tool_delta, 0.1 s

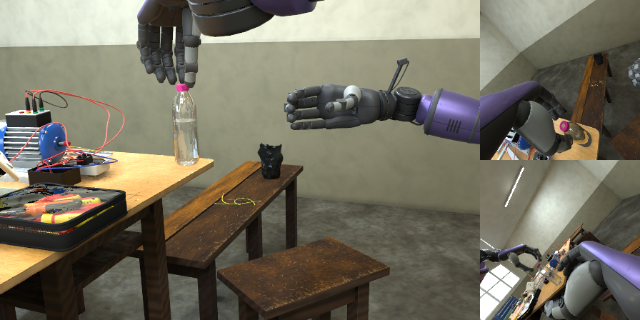R 191 227 1416, -62 0 -79, -79 -4 62, 96, tips 26 21 218, 37 143 219, 7 143 219, -22 144 213, -48 147 191. L -145 126 1304, 0 100 0, 39 0 -92, 60, tips 27 -38 218, 36 -124 219, 7 -124 219, -22 -126 213, -48 -128 191. Camera 1129, -1 26 97, 100 3 0

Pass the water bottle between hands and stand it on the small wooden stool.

R500500500t499500500m500500500r500499500l500501500 L499500514500500500492t500496500i500505500m500505500r500505500l500505500
